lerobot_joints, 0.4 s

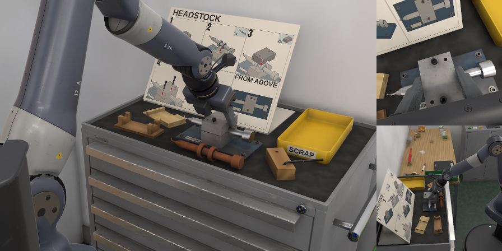R joints 47 30 92 8 22 -12, 451 -398 72, 44 -39 -81, -67 -74 -1, 56. Torso joints 531. Base. Camera -567 -170 526, 90 -13 -42, -14 -99 2
{"j1.pos": 46.8, "j2.pos": 30.1, "j3.pos": 92.0, "j4.pos": 8.4, "j5.pos": 21.9, "j6.pos": -11.6, "grip.pos": 51, "t1.pos": 531.0, "forward.pos": 0.0, "left.pos": 0.0, "turn_left.pos": 0.0}

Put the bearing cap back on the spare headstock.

{"j1.pos": 46.6, "j2.pos": 30.3, "j3.pos": 92.2, "j4.pos": 7.9, "j5.pos": 21.4, "j6.pos": -11.1, "grip.pos": 66, "t1.pos": 531.0, "forward.pos": 0.0, "left.pos": 0.0, "turn_left.pos": 0.0}
